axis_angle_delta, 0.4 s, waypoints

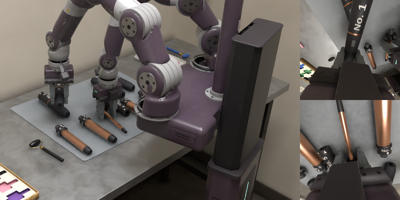R 351 6 868, -1 0 -100, 38 92 0, 42. L 459 141 955, 0 0 -100, -76 -65 0, 34. Base. Camera -497 1322 1814, 40 -78 -49, -87 -49 7

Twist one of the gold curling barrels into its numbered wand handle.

right position: 0.4 -0.2 2.5; rotation: -0.56 -0.83 0.01 1.5
left position: 0.0 0.0 0.0; rotation: -0.80 -0.61 -0.02 0.1; gripper: 0.0
base: 0.0 0.0 0.0
